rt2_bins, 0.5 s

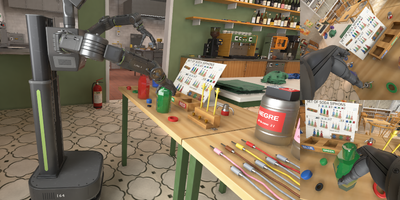R 598 -228 864, -6 57 -82, 99 11 0, 76, tips 13 -5 105, 18 87 105, 3 82 105, -11 81 102, -24 80 90. L 539 224 1103, 0 0 -100, -100 0 0, 81, tips 13 10 103, 18 -89 104, 3 -90 105, -11 -90 102, -24 -88 86. Base. Camera 376 -1284 1123, 13 95 -28, 99 -12 5

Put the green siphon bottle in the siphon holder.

0 128 128 138 128 128 128 65 128 133 125 128 124 127 128 126 127 129 125 128 128 128 128 128 128 128 128 128 128 0 128 128 128 128 128 128 128 128 128 128 128 128 128 128 128 128 128 128
